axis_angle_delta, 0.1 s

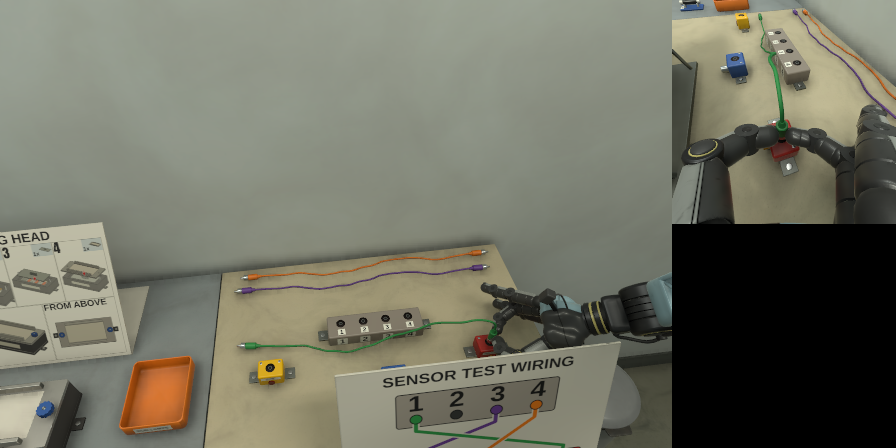R 656 -124 907, 21 80 -57, 96 -27 -2, 6, tips 0 -18 159, 30 104 173, 0 12 160, -30 105 172. Base. Camera 169 183 1719, 72 1 -69, -3 -100 -4

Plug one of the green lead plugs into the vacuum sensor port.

position: 0.0 0.0 -0.5; rotation: -0.82 0.36 -0.44 0.2; gripper: 0.0; thumb: 0.0 2.0 -1.4; index: 0.0 0.4 -0.3; middle: 0.0 -2.8 -2.0; ring: 0.0 0.3 -0.2
